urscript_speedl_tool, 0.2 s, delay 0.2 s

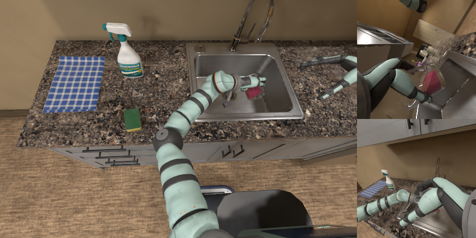R 345 309 258, -78 62 -8, -8 2 100, 81, tips 13 -10 103, 18 89 104, 3 90 105. L 342 560 422, 55 76 34, -81 58 0, 68, tips 13 1 105, 18 -79 106, 4 -81 105. Camera 673, 4 90 43, 100 -4 0

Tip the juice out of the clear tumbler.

speedl(in_tool([0.000, 0.000, 0.000, 0.00, 0.00, 0.00]), a=5) # right
rq_move(0) # right
set_thumb([0.000, 0.000, 0.000]) # right
set_index([0.000, 0.000, 0.000]) # right
set_middle([0.000, 0.000, 0.000]) # right
speedl(in_tool([-0.004, 0.001, 0.001, 0.21, 0.41, -0.45]), a=5) # left
rq_move(85) # left
set_thumb([0.000, 0.000, 0.000]) # left
set_index([0.000, 0.000, 0.000]) # left
set_middle([0.000, 0.000, 0.000]) # left
